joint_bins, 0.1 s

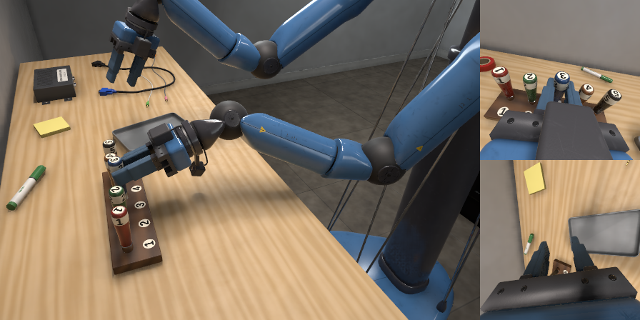R joints 1 48 84 0 -105 -112, 736 -229 169, 46 -1 -89, -83 -36 -42, 43. L joints -20 25 87 -36 -45 35, 760 71 105, 96 10 -28, 11 -99 0, 23. Torso joints 594. Camera 709 634 490, -25 -79 -56, -96 30 1

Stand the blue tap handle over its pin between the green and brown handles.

128 128 128 128 128 128 115 129 128 126 128 130 129 1 128
